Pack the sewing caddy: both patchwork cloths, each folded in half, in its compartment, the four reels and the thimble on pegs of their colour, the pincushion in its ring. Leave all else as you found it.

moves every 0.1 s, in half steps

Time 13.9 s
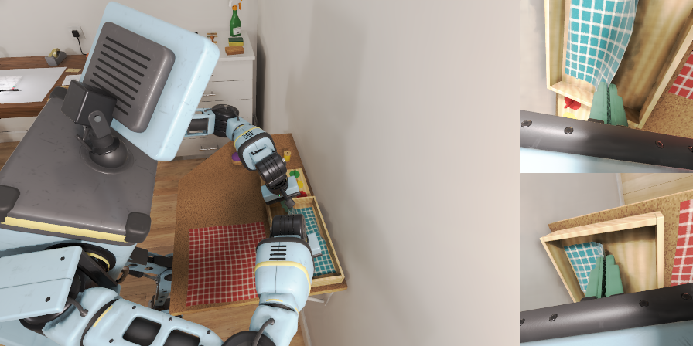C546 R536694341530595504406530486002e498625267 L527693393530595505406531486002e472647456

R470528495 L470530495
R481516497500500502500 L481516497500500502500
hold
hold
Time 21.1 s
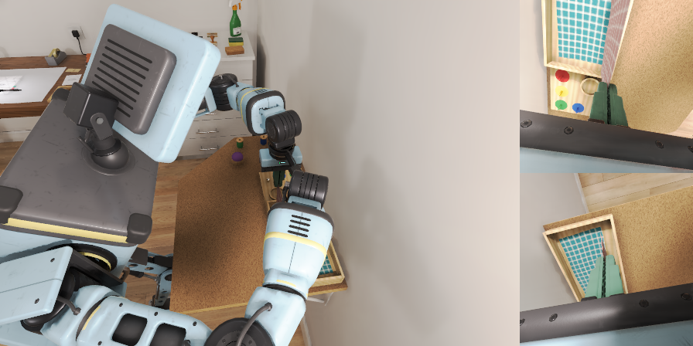C546 R526660339500600500401500486002e497611268 L516659391500600500401500486002e475618454

R500500500500500500500 L500500500500498500500
L500500502
hold
R500510500 L500512500
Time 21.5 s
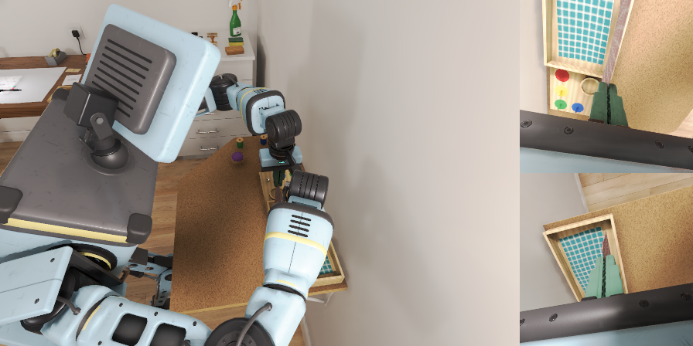C546 R526660339500600500401500486002e497611268 L516660391500600500401500485002e475618454

R500532500 L502534500
R504550501500498500500 L504550501
R511556501 L511556503
R519556503501500496500 L519556503501500496500
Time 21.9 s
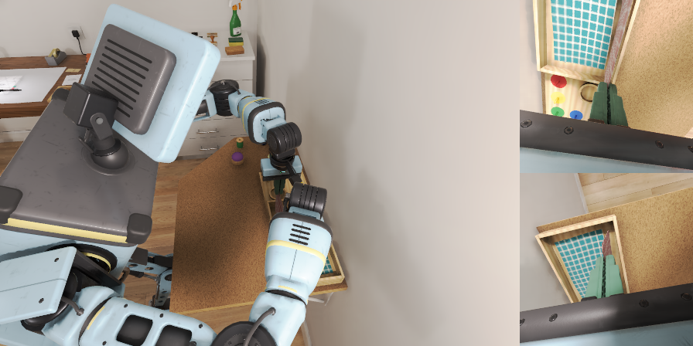C546 R528671339500600500401500485002e498616269 L518670392500600500401500485002e475624455

R532554504501500489500 L533554506503500489500
R543552506503500487500e503516505 L541552508503500487500
R548550509502500485500 L548550509502500485500
R549548508502500485500 L549548508502500485500
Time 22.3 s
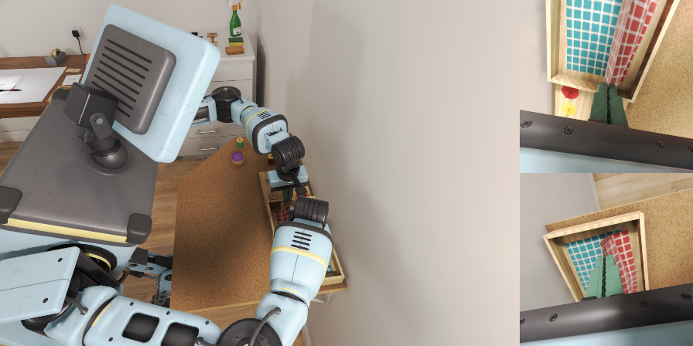C546 R537682341510600501402510485002e499621270 L527682393510600502402510485002e476629454

R551548508502500485500 L549548508502500485500e506516490
R551548508504500484500 L551548508502500485500
R549546508504500484500 L549546508502500483500
R545540507502500485500 L543538508502502485500
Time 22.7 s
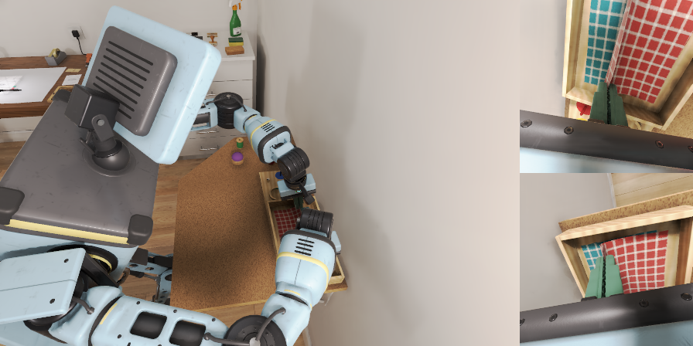C546 R548693342520598503403520485002e500627273 L538693395520598503403521485002e477634451

R534530504 L533528506502502491500
R521516503501500496500 L521516503501500496500
hold
R502500500500500498500 L502502501
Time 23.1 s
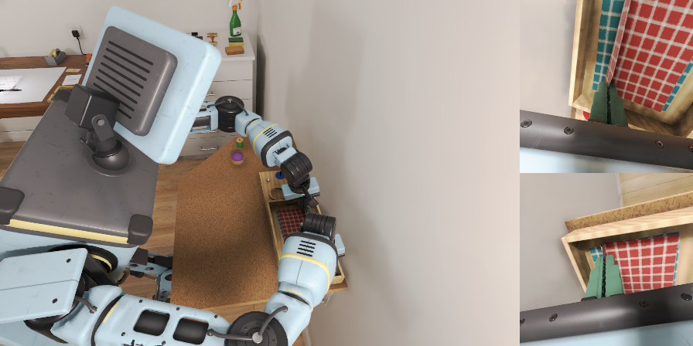C546 R552696342523597504404523485002e501630275 L542696395523597504404523486002e478636450

R500500500
L500500500
R500500500500500500518 L500500500500500500518
hold
